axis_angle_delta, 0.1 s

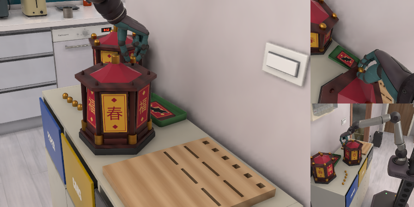R 635 74 1130, 0 0 -100, 100 5 0, 13, tips 16 32 124, 24 60 125, 7 60 125, -10 43 56, -22 42 51. Base. Camera 155 -830 1450, 48 77 -42, 85 -52 2

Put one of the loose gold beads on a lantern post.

position: 0.0 0.0 -0.7; gripper: 0.0; thumb: 0.0 1.0 -0.3; index: -0.1 -0.3 -0.1; middle: 0.0 -0.8 -0.4; ring: 0.0 0.0 0.0; little: 0.1 -0.1 0.1
base: 0.0 0.0 0.0
